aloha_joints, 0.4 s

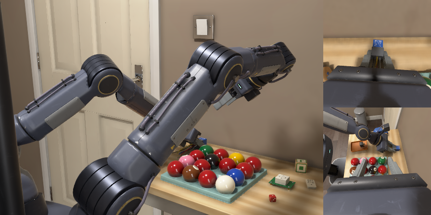R joints 7 41 0 48 27 92 85, 600 -184 220, 3 74 -67, 100 -4 0, 60. L joints -46 71 -45 74 65 5 142, 714 -26 19, 77 -12 -62, -16 -99 0, 31. Torso joints 401. Base. Camera -406 -664 492, 79 56 -25, 58 -82 -1
[-0.801, 1.238, -0.788, 1.291, 1.128, 0.096, 2.479, 0.28, 0.117, 0.718, 0.002, 0.846, 0.479, 1.600, 1.491, 0.54, 0.401, 0.000, 0.000, 0.000]

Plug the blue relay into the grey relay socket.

[-0.804, 1.244, -0.799, 1.286, 1.128, 0.105, 2.487, 0.53, 0.117, 0.718, 0.002, 0.846, 0.479, 1.600, 1.490, 0.54, 0.401, 0.000, 0.000, 0.000]
